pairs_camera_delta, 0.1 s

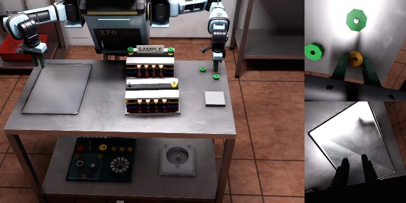R -557 -183 1685, 3 72 69, -95 -19 25, 28. L 363 -195 1955, 3 73 68, 6 -68 73, 30. Base. Camera 1228, -3 -73 -69

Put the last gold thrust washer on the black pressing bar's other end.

R: position x=+0 y=+0 z=+0 | L: position x=-10 y=-9 z=-16 rotation rx=+0.0 ry=+0.0 rz=+0.0 grip=-10 | base forward=+0 left=+0 turn_left=+0.0
